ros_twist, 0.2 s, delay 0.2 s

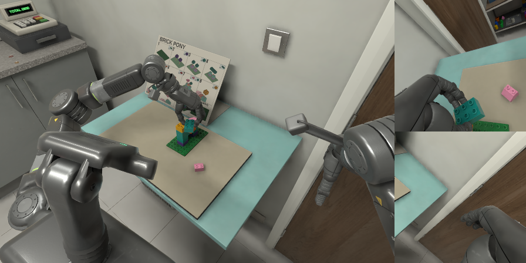R 421 -318 295, 0 0 -100, 100 0 0, 96, tips 15 -12 123, 21 106 124, 4 106 125, -13 107 122, -28 104 102. L 549 104 155, -1 0 -100, -46 89 0, 26, tips 15 -26 124, 24 -66 125, 7 -67 125, -10 -42 56, -22 -42 51. Base. Camera 58 -241 681, 61 39 -69, 53 -85 -1

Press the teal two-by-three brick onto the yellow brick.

right_twist: {linear: {x: 0.000, y: 0.000, z: 0.000}, angular: {x: 0.00, y: 0.00, z: 0.00}}
right_gripper: {position: 0.096}
right_thumb: {thumb_x: 0.000, thumb_y: 0.000, thumb_z: 0.000}
right_index: {index_x: 0.000, index_y: 0.000, index_z: 0.000}
right_middle: {middle_x: 0.000, middle_y: 0.000, middle_z: 0.000}
right_ring: {ring_x: 0.000, ring_y: 0.000, ring_z: 0.000}
right_little: {little_x: 0.000, little_y: 0.000, little_z: 0.000}
left_twist: {linear: {x: 0.004, y: 0.054, z: 0.004}, angular: {x: 0.00, y: -0.01, z: -0.69}}
left_gripper: {position: 0.011}
left_thumb: {thumb_x: 0.000, thumb_y: 0.000, thumb_z: 0.000}
left_index: {index_x: 0.000, index_y: 0.000, index_z: 0.000}
left_middle: {middle_x: 0.000, middle_y: 0.000, middle_z: 0.000}
left_ring: {ring_x: 0.000, ring_y: 0.000, ring_z: 0.000}
left_little: {little_x: 0.000, little_y: 0.000, little_z: 0.000}
cmd_vel: {linear: {x: 0.000, y: 0.000}, angular: {z: 0.00}}
